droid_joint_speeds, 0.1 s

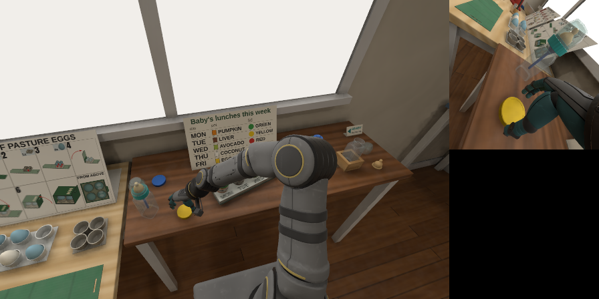R joints 27 36 47 120 16 9 -67, 433 195 34, 0 0 -100, 49 87 0, 68, tips 13 -1 104, 20 79 105, 5 79 105. Torso joints 501. Base. Camera 20 140 698, 71 -17 -69, -24 -97 0

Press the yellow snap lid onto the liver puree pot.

[-0.05, 0.20, -0.08, -0.02, -0.07, -0.15, -0.05, 0.22, 0.000, -0.034, -0.010, 0.000, 0.000, 0.000, 0.000, -0.016, -0.012, 0.000, 0.000, 0.000, 0.00]
